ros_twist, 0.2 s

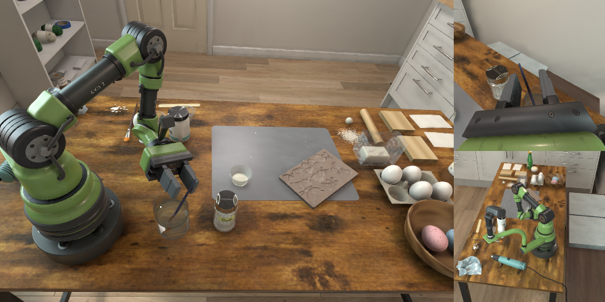R 179 -149 134, -18 -98 -12, -93 13 33, 34. Camera -23 -432 584, 54 46 -71, 70 -72 6

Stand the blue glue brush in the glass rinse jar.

twist: {linear: {x: 0.004, y: 0.027, z: 0.012}, angular: {x: 0.00, y: 0.00, z: 0.00}}
gripper: {position: 0.035}
